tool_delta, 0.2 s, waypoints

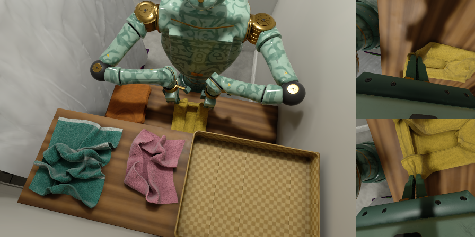R -33 1084 534, 20 98 -7, -17 -4 -99, 5. L 113 1085 505, -12 99 -2, -18 -4 -98, 3. Base. Camera 1202, -2 93 37, 100 3 0

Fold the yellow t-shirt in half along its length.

R501512491497500499502 L499511491497500499497 B500500500
